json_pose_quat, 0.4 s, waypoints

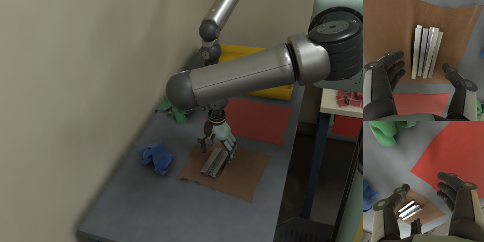R 482 -136 113, 1 1 -100, -70 -71 -1, 60, tips 0 -39 145, 23 37 147, 0 38 147, -23 37 147. L 401 75 59, 1 0 -100, 100 -5 1, 81, tips 0 50 145, 23 -49 147, 0 -48 147, -23 -49 147. Base. Camera 96 1051 998, 32 -72 -61, -93 -35 -7
{"right": {"position": [0.482, -0.136, 0.113], "rotation": [0.006, -0.925, 0.379, 0.000], "gripper": 0.060, "thumb": [0.000, -0.039, 0.145], "index": [0.023, 0.037, 0.147], "middle": [0.000, 0.038, 0.147], "ring": [-0.023, 0.037, 0.147]}, "left": {"position": [0.401, 0.075, 0.059], "rotation": [0.004, 0.726, 0.688, 0.003], "gripper": 0.081, "thumb": [0.000, 0.050, 0.145], "index": [0.023, -0.049, 0.147], "middle": [0.000, -0.048, 0.147], "ring": [-0.023, -0.049, 0.147]}, "base": [0.000, 0.000, 0.000]}

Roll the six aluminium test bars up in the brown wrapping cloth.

{"right": {"thumb": [0.000, -0.040, 0.145], "index": [0.023, 0.038, 0.147], "ring": [-0.023, 0.038, 0.147]}, "left": {"position": [0.405, 0.074, 0.020], "rotation": [-0.007, 0.729, 0.685, -0.007], "gripper": 0.082, "thumb": [0.000, 0.051, 0.145], "middle": [0.000, -0.049, 0.147]}}
